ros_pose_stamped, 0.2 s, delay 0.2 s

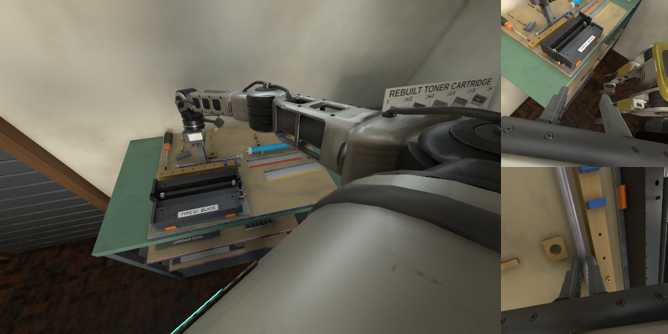R 535 -160 31, -31 15 -94, -85 40 34, 12. L 340 237 233, 0 -71 -70, -100 1 0, 50. Base. Head -38 51. Camera 100 -46 498, 50 -38 -78, -61 -79 0
right_pose: {position: {x: 0.5346, y: -0.1595, z: 0.0314}, orientation: {x: 0.527, y: -0.831, z: -0.147, w: 0.094}}
right_gripper: {position: 0.0115}
left_pose: {position: {x: 0.3399, y: 0.2365, z: 0.2334}, orientation: {x: 0.650, y: -0.656, z: 0.271, w: 0.272}}
left_gripper: {position: 0.0502}
base: {forward: 0.0000, left: 0.0000, turn_left: 0.000}
head: {pan: -0.656, tilt: 0.894}

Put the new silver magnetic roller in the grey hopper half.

right_pose: {position: {x: 0.5230, y: -0.1506, z: 0.1126}, orientation: {x: 0.528, y: -0.832, z: -0.143, w: 0.093}}
right_gripper: {position: 0.0000}
left_pose: {position: {x: 0.3397, y: 0.2364, z: 0.2336}, orientation: {x: 0.650, y: -0.656, z: 0.272, w: 0.272}}
base: {forward: 0.0000, left: -0.0001, turn_left: 0.000}
